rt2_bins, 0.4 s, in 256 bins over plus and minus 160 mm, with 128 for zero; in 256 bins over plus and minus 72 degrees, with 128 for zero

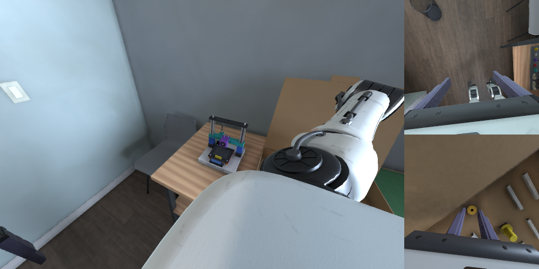R -125 -756 33, 0 0 -100, -72 69 0, 37. L 479 95 192, 0 0 -100, 0 -100 0, 128. Base. Head -60 34. Camera 114 -77 591, 41 -72 -57, -87 -50 0

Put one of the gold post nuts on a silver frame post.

0 128 128 118 128 128 128 180 128 128 128 128 128 128 0 128 128 128 128 128
